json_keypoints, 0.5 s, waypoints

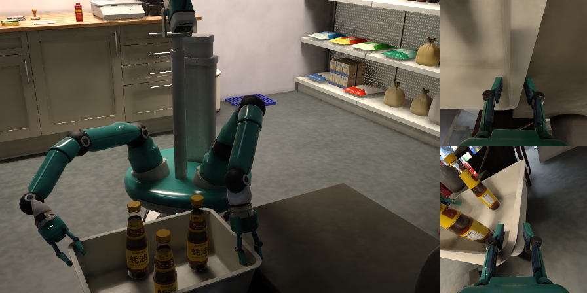R 736 -66 36, 36 84 -40, 74 -52 -42, 36. L 577 425 26, 29 29 -91, -71 71 0, 43. Camera 1695 666 863, -88 -27 -39, -29 96 1
{"right": {"points": [692.8, -166.6, 84.3, 715.8, -51.1, 47.9, 757.2, -80.4, 24.2]}, "left": {"points": [542.6, 390.5, 135.5, 555.1, 447.0, 25.8, 599.4, 402.7, 25.9]}}

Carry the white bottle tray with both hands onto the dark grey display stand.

{"right": {"points": [692.4, -166.7, 84.8, 728.7, -60.7, 40.8, 743.5, -71.1, 32.3]}, "left": {"points": [543.2, 390.4, 135.4, 570.8, 431.8, 25.7, 585.0, 417.7, 25.8]}}
